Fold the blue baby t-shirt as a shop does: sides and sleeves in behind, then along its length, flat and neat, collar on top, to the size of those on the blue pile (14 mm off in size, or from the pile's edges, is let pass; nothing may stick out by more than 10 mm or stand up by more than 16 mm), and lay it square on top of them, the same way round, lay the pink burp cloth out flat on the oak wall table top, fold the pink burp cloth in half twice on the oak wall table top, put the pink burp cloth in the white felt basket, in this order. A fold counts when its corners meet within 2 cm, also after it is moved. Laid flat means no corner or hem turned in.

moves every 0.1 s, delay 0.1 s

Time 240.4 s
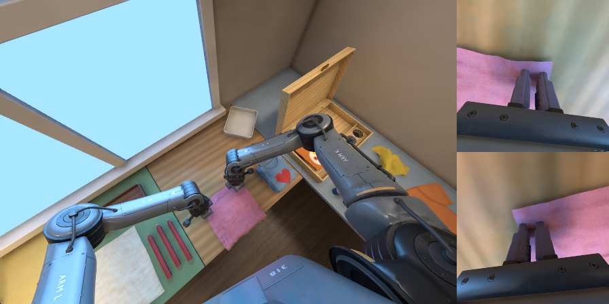C567 R507711291500600499561499421013e567602309 L470711261500600500439500579014e409602242 E475567

R485501519 L485501519
R485501520 L483501520
R485501521 L482501521
R485501521 L483501521
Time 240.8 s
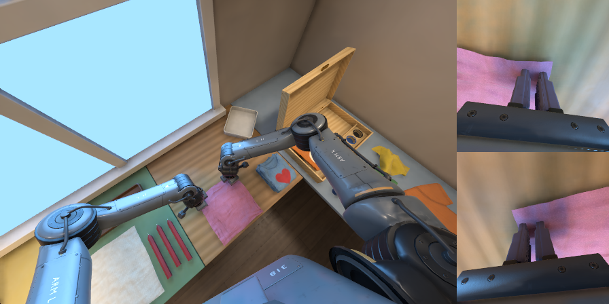C567 R501711298500600499561499421013e563602309 L464711268500600500439500579014e408601242 E475567

R485501520 L484501520
R485501520 L484501519
R486501519 L485501519
R487501518 L485501518
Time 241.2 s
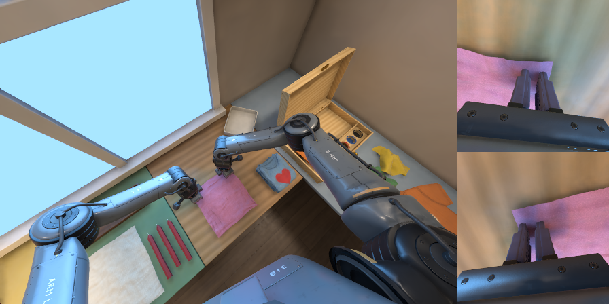C567 R494711308500600499561499421013e556601308 L457711278500600500439500579014e408599243 E475567

R489501516 L487501516
R490501513 L489501514
R492501511 L491501511
R493501508 L493502509
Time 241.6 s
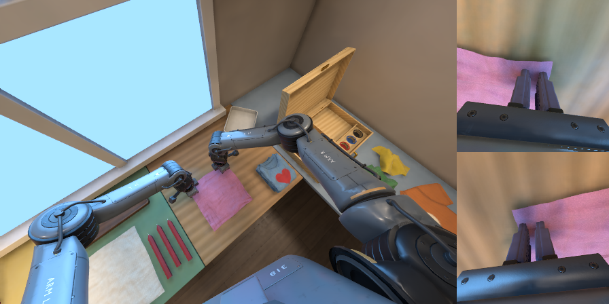C567 R490711313500600499561499421013e551601307 L453711284500600500439500579014e408598243 E475567

R496501506 L495502506
R498501504 L497501503
hold
L499502501
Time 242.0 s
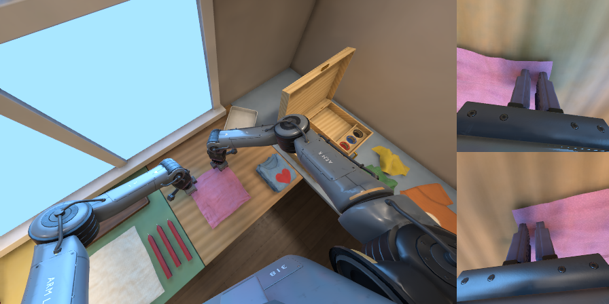C567 R489711315500600499561499421013e550601307 L451711285500600500439500580014e408598244 E475567

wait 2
R500496500 L499496500
R500490500501500500504 L499490500500500500503
R501484500 L500485499
R503481499500500500509 L501482497500500500509
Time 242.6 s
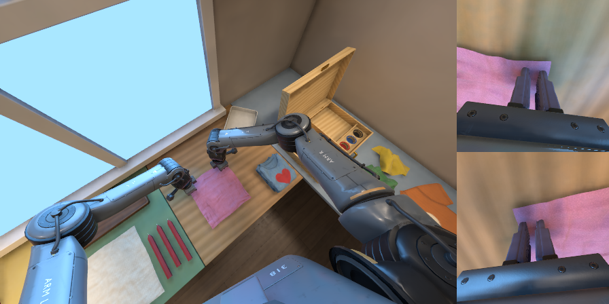C567 R489709315500600500561500421014e551600307 L451709285500600500439500580014e407597243 E475567

R508480496 L504480493
R512479493500500500516 L506479489500500500507
R515481490 L508480486
R517484487499500500504 L509483484499500500504
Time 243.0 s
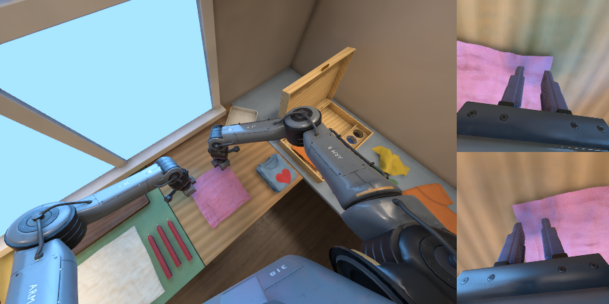C567 R492700313500600500561501421030e557596310 L452700282500600500439500580029e404593242 E475567

R517489486 L510488482499500500500e496494499
R517493486500500500504 L511493482500500500504e498496500
R517495484 L512495481
R517496483 L512496480500500500503
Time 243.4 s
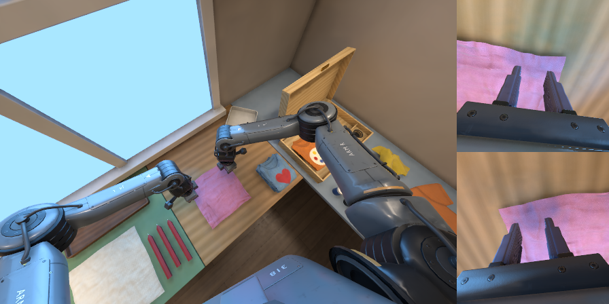C567 R499692310499600500561501421038e566592316 L456692277500600500439500579037e400588244 E475567

R516498484e512496501 L512498481
R515499485500500499504e510496501 L512499483
R512499487e511500500 L511499486
R510500488499500500500 L508500488
